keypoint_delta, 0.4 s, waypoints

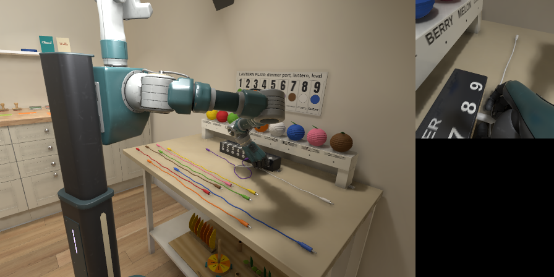R 263 423 978, 26 87 42, 59 20 -78, 12, tips 17 28 107, 17 66 108, 6 43 74, -10 40 66, -21 38 58. Base. Camera 442, 1 29 96, 100 -2 0

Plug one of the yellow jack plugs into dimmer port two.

R486442481508501496509501485t500499499i500500500m499500501r500500501l500501501 B500500500
